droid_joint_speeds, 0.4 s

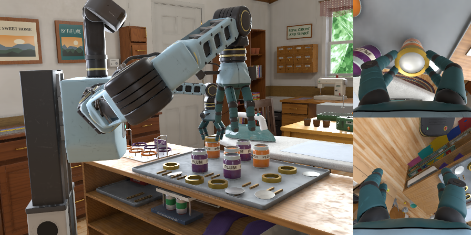R joints 129 76 -98 114 -68 114 132, 367 -331 315, 0 0 -100, 0 100 0, 112, tips 19 -66 131, 19 66 131, -19 66 131, -19 -66 131. L joints 97 61 -106 60 98 -83 -47, 530 499 109, 1 0 -100, -71 71 0, 53, tips 19 34 130, 19 -35 131, -19 -37 131, -19 36 131. Torso joints 699. Base. Camera 112 -1116 445, 15 98 -14, 99 -16 -4

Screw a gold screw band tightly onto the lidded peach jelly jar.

[0.00, 0.00, 0.00, 0.00, 0.00, 0.00, 0.00, 0.00, 0.000, 0.000, 0.000, 0.000, 0.000, 0.000, 0.000, 0.000, 0.000, 0.000, 0.000, 0.000, -0.05, 0.02, 0.08, 0.02, -0.04, -0.02, -2.05, 0.66, 0.000, 0.000, 0.000, 0.003, 0.000, 0.000, 0.003, 0.000, 0.000, 0.003, 0.000, -0.002, 0.000, 0.000, 0.000, 0.000]
